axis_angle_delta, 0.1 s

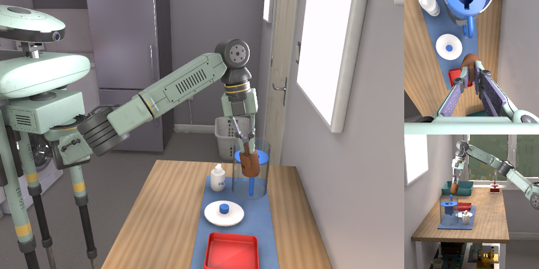R 810 17 260, 21 1 -98, 97 12 21, 11. Base. Camera 946 -754 615, -30 87 -39, 95 32 0

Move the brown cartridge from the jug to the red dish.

position: 0.2 -4.3 -3.1; rotation: -0.01 0.84 -0.53 1.9; gripper: 0.0
base: 0.0 0.0 0.0
